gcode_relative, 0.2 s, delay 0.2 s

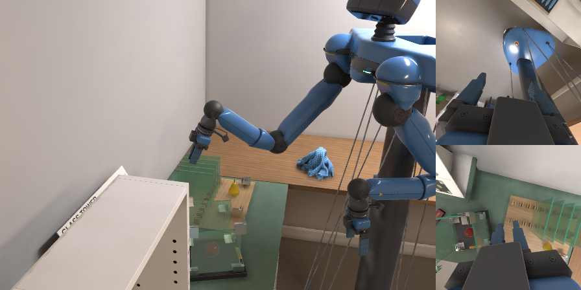R 673 -144 324, 35 -6 -93, 6 -100 8, 22. L 118 216 137, -12 0 -99, 0 -100 0, 94. Base. Camera 790 1392 1060, -13 -91 -40, -99 13 2

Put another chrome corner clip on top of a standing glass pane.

T1 G91 G1 X-4.0 Y-50.1 Z-3.4 A-1.9 B-0.7 C-0.7 S21.6
